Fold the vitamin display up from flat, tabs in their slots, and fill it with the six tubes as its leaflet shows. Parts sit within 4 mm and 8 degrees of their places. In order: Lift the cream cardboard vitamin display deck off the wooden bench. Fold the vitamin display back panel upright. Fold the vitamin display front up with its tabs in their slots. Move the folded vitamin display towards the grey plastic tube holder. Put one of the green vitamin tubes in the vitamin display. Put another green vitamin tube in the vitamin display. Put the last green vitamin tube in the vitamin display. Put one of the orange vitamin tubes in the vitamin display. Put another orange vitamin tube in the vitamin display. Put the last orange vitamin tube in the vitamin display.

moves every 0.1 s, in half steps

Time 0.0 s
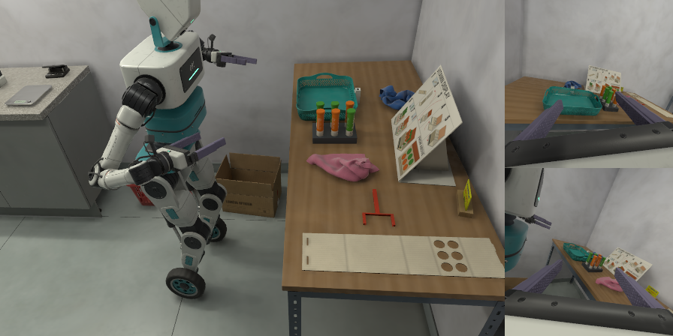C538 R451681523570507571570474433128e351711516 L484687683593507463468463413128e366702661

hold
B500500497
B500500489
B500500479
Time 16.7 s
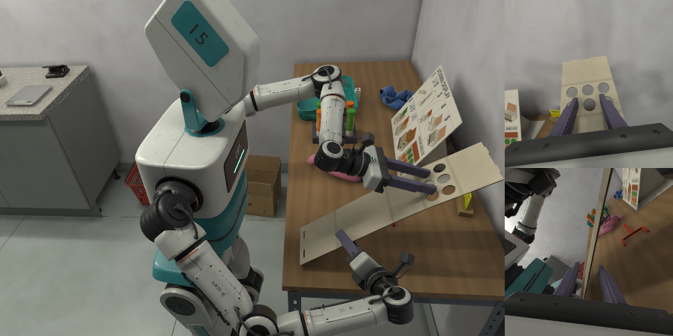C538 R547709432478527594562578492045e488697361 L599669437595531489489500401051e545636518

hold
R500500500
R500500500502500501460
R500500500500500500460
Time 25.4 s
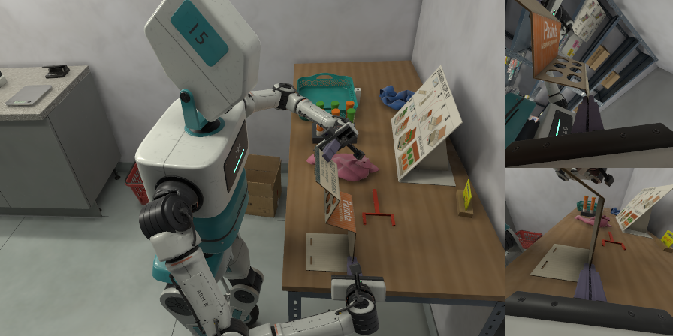C538 R554733431511542590599498489002e472708359 L535660456464472411572431492002e513676576

L466542504494500439500
L467544502496500440500
L469544503495500438500
L473544502495500438500
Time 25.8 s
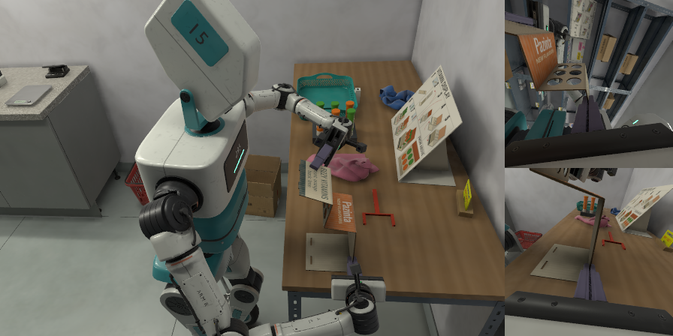C538 R554734431511542590599498489002e472708359 L527668457454486412535406497002e513677576

L475544503494498439500
L480546503494498439500
R497500501500498496500 L484546502496498440500
L487546501497500438500
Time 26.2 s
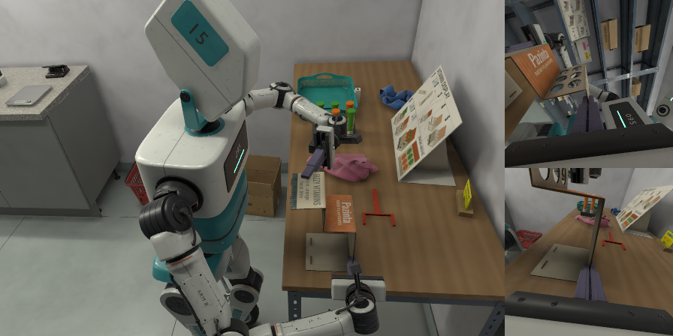C538 R554733431511542590599498489002e472708359 L522677458452503412491400502002e511676578

L489548500495500438500
L493550501494498439500e488484514
L495550502494498439500e485484516
L497550501495498438500
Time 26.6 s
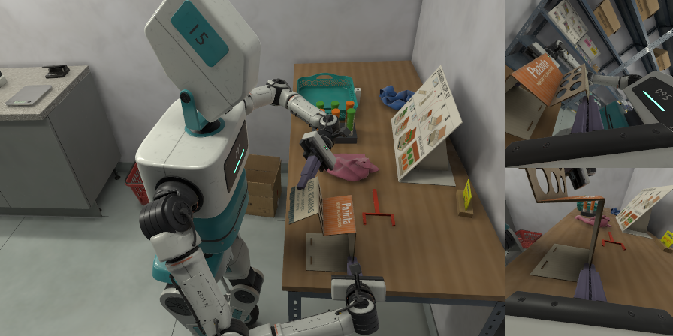C538 R554733431511542590599497489002e472708359 L520687458457519411448415507002e508674581

L497552501496498440500
L500556500496500440500
L504558501494500439500
L506558500494498439500
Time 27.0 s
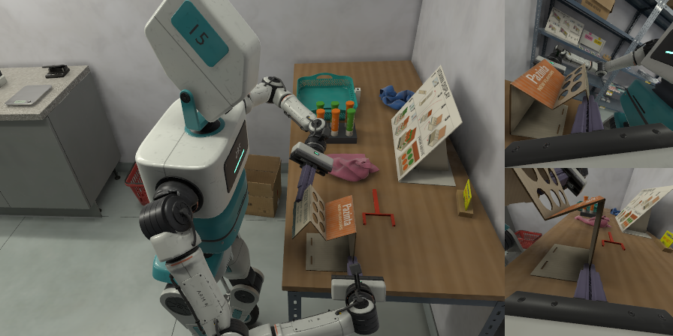C538 R554733431511542590599497489002e472708359 L519700458471532410414451511002e503673584

L511558500494498439500
L515562500494498439500
L520570499495498448500
L524574499497498460500
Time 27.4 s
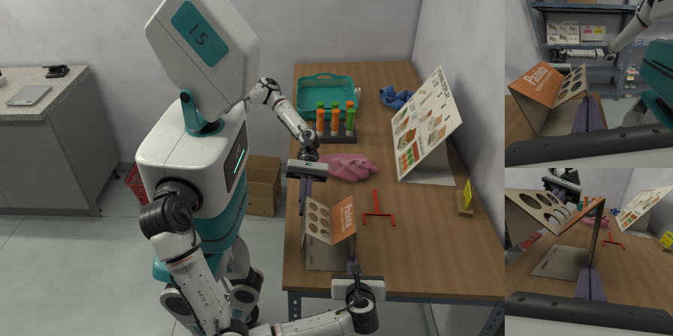C538 R554733431511542590599497489002e472708359 L521712458484536408402485512002e499675585

L527566498499498471500
L527556498499498482500
L525542497500498489500
L520530497
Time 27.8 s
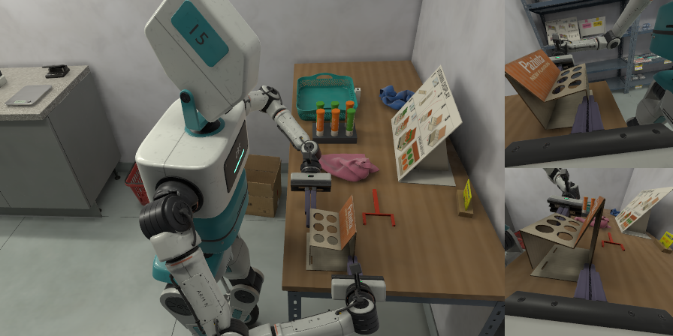C538 R554733431512541590599497488002e472708359 L527725457489537408401501512002e498682583

L512516498
L504504500
hold
hold
R497510501
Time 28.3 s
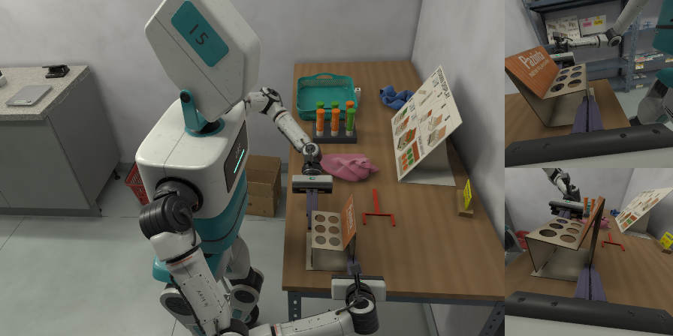C538 R554733431512541590599497489002e472708359 L528727457490538408401501512002e498683582

R497512501497500501500
L500496500
hold
L500496500
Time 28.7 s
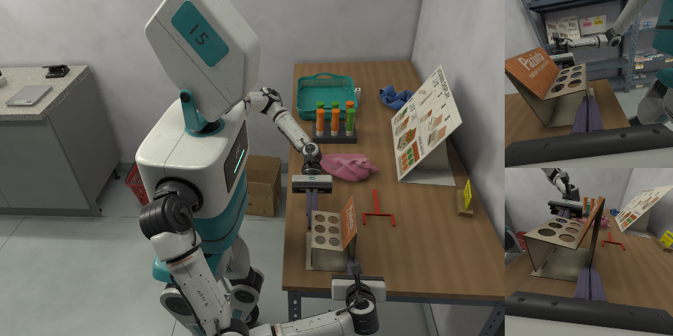C538 R554733431511541590599498488002e472708359 L528727457490538408401501512002e498683582

hold
hold
R498508499497498501500 L500504500
L500510500
L500512500
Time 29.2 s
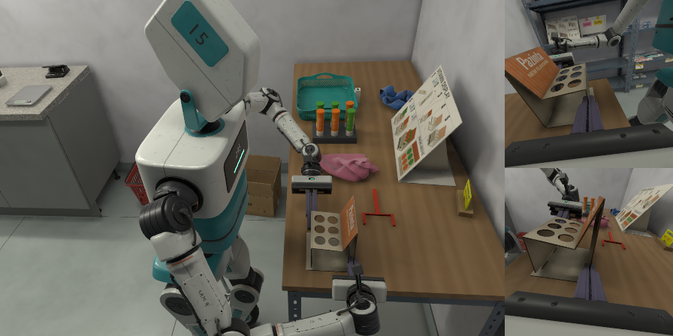C538 R554734431511541591599500488002e473708359 L527728457490538408401501512002e498684582

L500510500
L502508501
L504506500
L507504499
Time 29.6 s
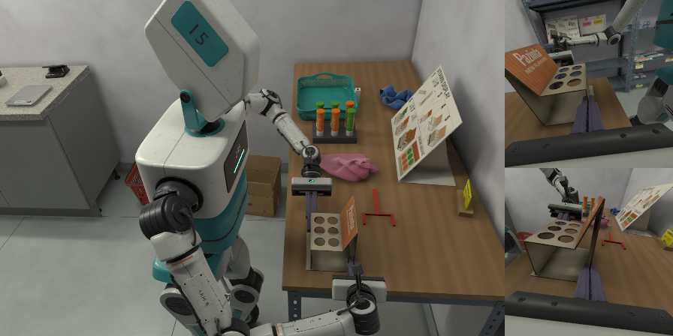C538 R554734431511541590599500488002e473708359 L527730457489537408401501512002e498685581

L509502499
L511502500
L511504500
L500502500
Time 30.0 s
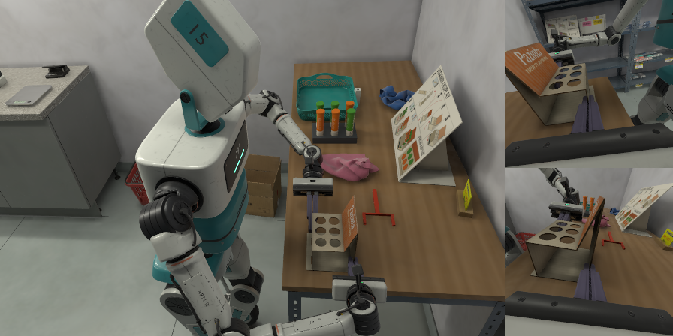C538 R554734431511541590599500488002e473708359 L528730457489537408401501512002e498685581

L496502500
L493504501
L496506500
L497506501
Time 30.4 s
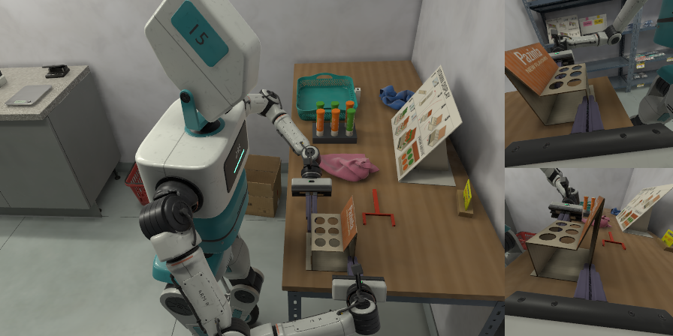C538 R554734431510541590599499489002e473708359 L528731457490537408401502511002e497685581

hold
hold
L500500500500500500500
hold
hold
hold
L500500500500500500520
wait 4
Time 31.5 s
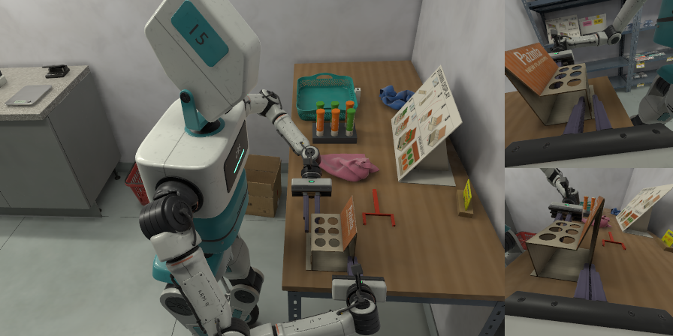C538 R554734431510541590599499489002e473708359 L528731457490537408401502511019e497685581

hold
L500498504
L501492520
L501482535501500503500
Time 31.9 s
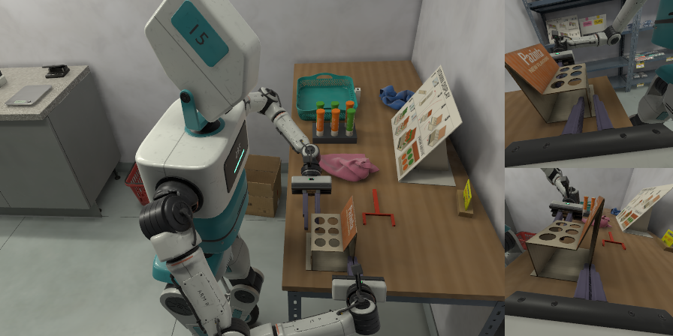C538 R554734431510541590599499489002e473708359 L528729460490537408401502511022e497683583

L507472546501498503500
R498498499 L524464548502492501526
R498480499 L547458545503480503500
R500456500 L572452542505468504500
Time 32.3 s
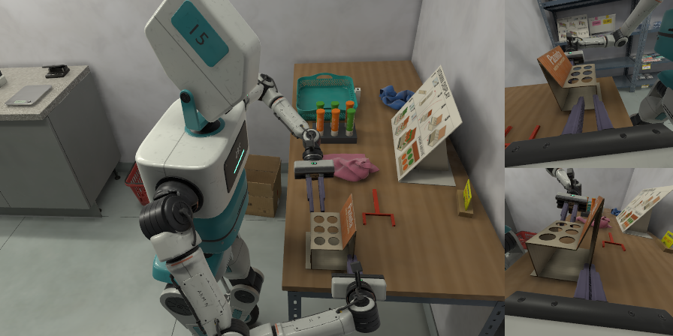C538 R554731431510542590599499489002e473707359 L536721470500540408400499500030e494671589

R503432499 L591444541509458506500
R507420499500504500500 L599442542510454506500
R518420499500510500500 L596448541509456506500
R531426497502516501500 L591452541507458505500
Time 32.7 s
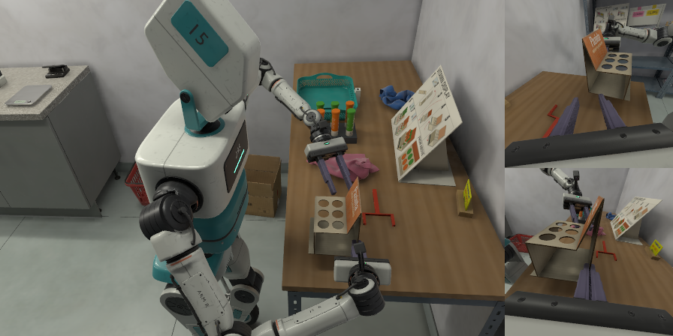C538 R557714431515543589599498484002e475703355 L557709479527547416406496467048e493657592

R547432495502524501500 L588456539509460506500
R558438495502530501500 L586460539508460507500
R565438494500534500500 L589462542508458507500
R570436492500538500500 L600460551509454506500
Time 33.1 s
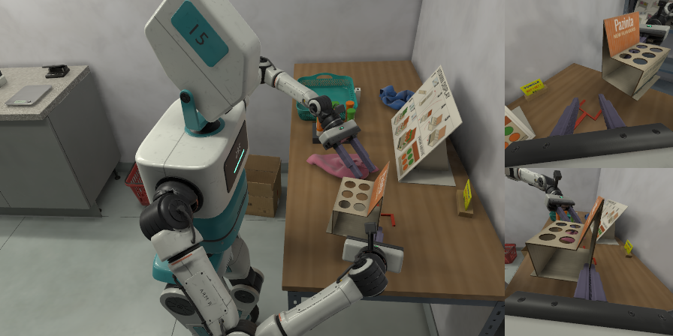C538 R570699429536543583592499461002e478699353 L576700488548554431420495440048e494656591

R566440490501536498500 L609458557510448506500
R551454492501528498500e517490505 L612456560510446506500
R532472496501518498500 L606458558510448506500
R513486499 L592464550509454506500
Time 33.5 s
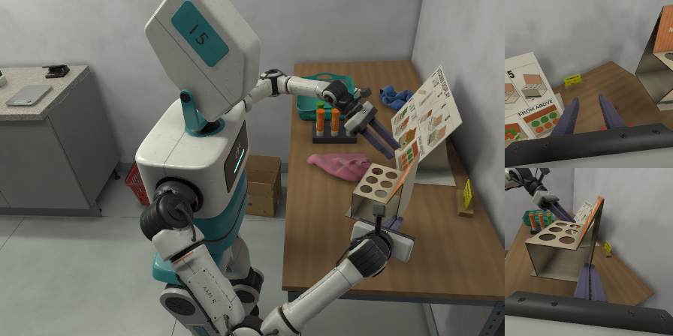C538 R580690428551542575583498445002e483696354 L600690501567561458449497414048e505667585

L574470541507462505500
L551480529507474505500
L529490518506484502500
L512498507
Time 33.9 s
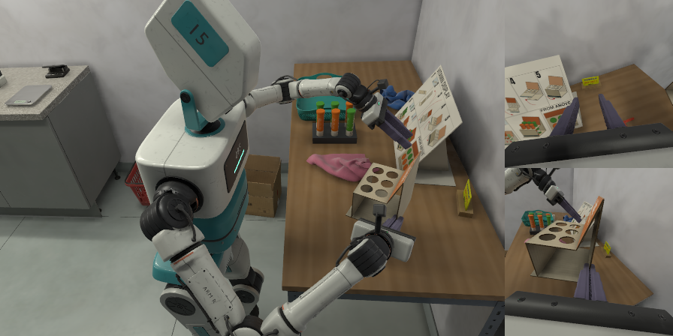C538 R580690428551542575583498445002e483696354 L610686506572564473465500406048e515671577

hold
L500500500
L500500500500500500500
B499500502
B496500512
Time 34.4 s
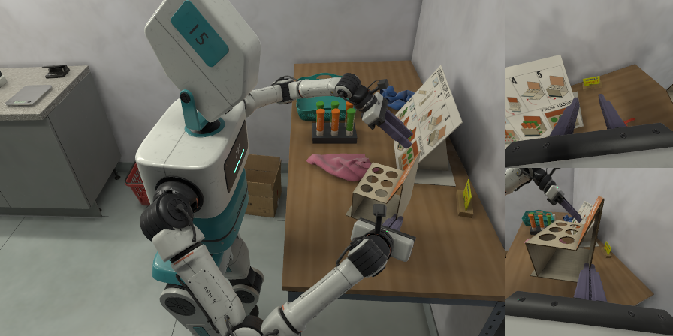C538 R580691428550542575583498445002e483696354 L610686507572564473465500406048e515671577

L498500499 B490500526
R499498504 L497500503 B485499541
B480499553
R499498502 L499498502 B477499562
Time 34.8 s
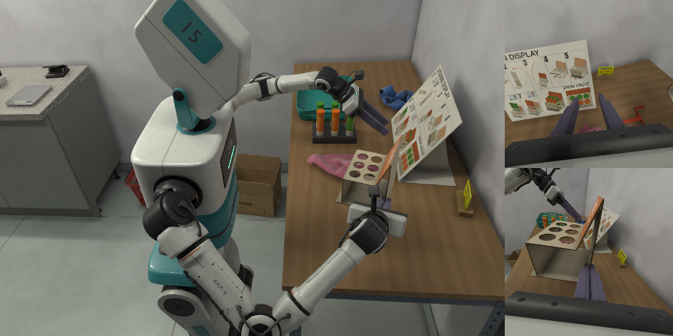C538 R576690449539542582590499457002e489696360 L595687531575564484479500402048e495671586

R499500502 L499498502 B475499567
R499500502 B474498569
L498500499500498500500 B475498568
B477498563
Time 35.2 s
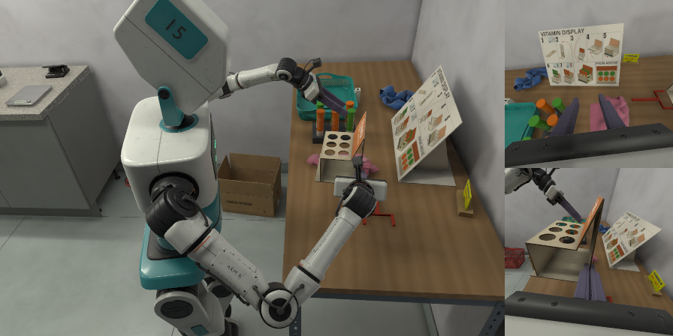C538 R566690476523542588597498475002e498696374 L569686560577564498498500400048e457671595

B481499554
B485500542
L503502499 B490500529
R503500497 L503502497 B495500514
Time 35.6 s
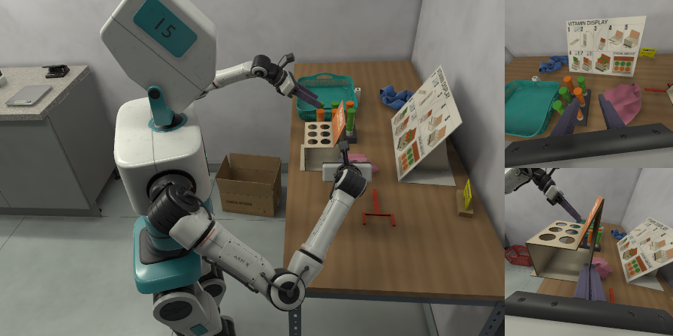C538 R555690495511542590599498489002e503696384 L547686578576564509512500401048e431671597

R504500495 L506500496500502500500
hold
hold
R497500501
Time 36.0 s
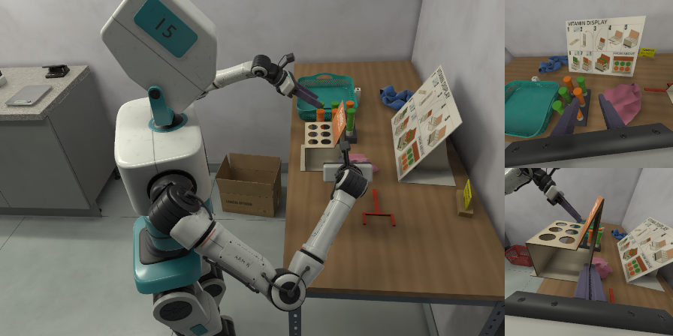C538 R556690494511542590599498489002e503696384 L548686578576564508511500401048e431671597

hold
hold
R500516500
R499534502
